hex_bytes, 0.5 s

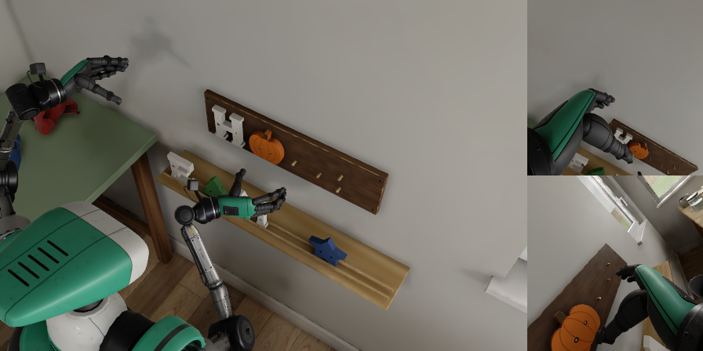R -8 1174 910, 58 7 81, 81 -6 -58, 96, tips 15 -18 120, 21 111 121, 4 111 123, -13 111 119, -28 109 99. L -344 904 1005, 94 34 4, 0 12 -99, 96, tips 15 12 123, 21 -106 124, 4 -106 125, -13 -107 122, -28 -104 102. Base. Camera 1428, 0 78 62, 100 0 0

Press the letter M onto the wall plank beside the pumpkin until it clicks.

7FF8048008008008000008008008008008008008008008008008008008008008008008008008008008000008008008008008008008008008008008008008008008007F4137800
